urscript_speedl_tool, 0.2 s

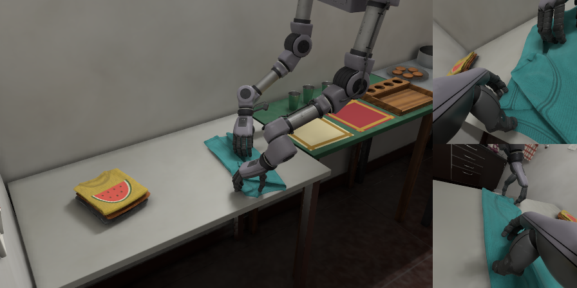R 120 882 1397, 11 99 -6, -25 -3 -97, 55, tips 15 12 124, 24 81 125, 5 83 125, -14 82 122, -35 82 110. L 105 881 1149, -1 100 4, 93 3 -37, 55, tips 15 -12 124, 24 -82 126, 5 -82 125, -14 -82 122, -35 -82 109. Base. Camera 1703, -1 52 85, 100 2 0

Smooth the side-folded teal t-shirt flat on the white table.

speedl(in_tool([-0.023, 0.011, -0.067, 0.00, -0.05, 0.00]), a=5) # right
rq_move(109) # right
set_thumb([0.000, 0.000, 0.000]) # right
set_index([0.000, 0.000, 0.000]) # right
set_middle([0.000, 0.000, 0.000]) # right
set_ring([0.000, 0.000, 0.000]) # right
set_little([0.000, 0.000, 0.000]) # right
speedl(in_tool([0.036, 0.023, -0.066, -0.05, 0.02, 0.26]), a=5) # left
rq_move(108) # left
set_thumb([0.000, 0.000, 0.000]) # left
set_index([0.000, 0.000, 0.000]) # left
set_middle([0.000, 0.000, 0.000]) # left
set_ring([0.000, 0.000, 0.000]) # left
set_little([0.000, 0.000, 0.000]) # left
set_base([0.000, 0.000, 0.00])
